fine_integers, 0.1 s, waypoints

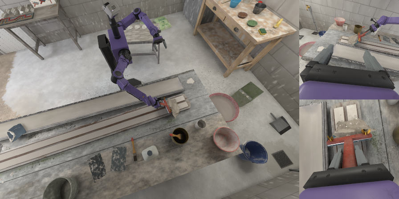R 279 -742 962, 55 4 -84, 8 -100 0, 37. L 453 -217 1152, 8 -94 -34, -100 -9 0, 94. Base. Camera 96 -1161 2030, 8 43 -90, 96 -28 -5
27876,-74166,96232,-29875,-1157,-8954,3747,45270,-21739,115194,15349,-14120,10790,9400,0,0,0

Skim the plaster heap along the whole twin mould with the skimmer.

35083,-73823,96107,-29746,-1177,-9236,33,45332,-21751,115169,15345,-14117,10778,9400,-83,0,5
